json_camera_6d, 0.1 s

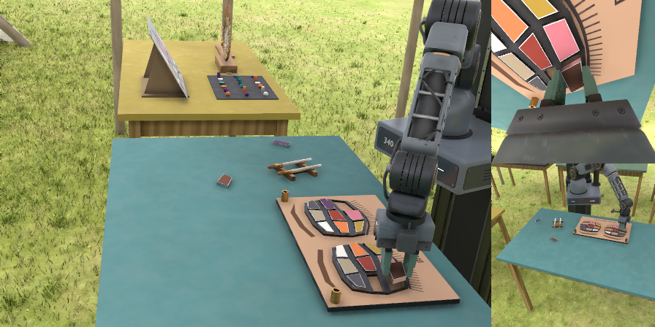R 280 189 1089, -5 92 40, 100 7 -4, 30. Base. Camera 1441, 5 -92 -40
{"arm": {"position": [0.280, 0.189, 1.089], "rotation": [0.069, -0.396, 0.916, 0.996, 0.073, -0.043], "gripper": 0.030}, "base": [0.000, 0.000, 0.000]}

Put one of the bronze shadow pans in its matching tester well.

{"arm": {"position": [0.280, 0.194, 1.091], "rotation": [0.074, -0.393, 0.916, 0.996, 0.083, -0.045], "gripper": 0.000}, "base": [0.000, 0.000, 0.000]}
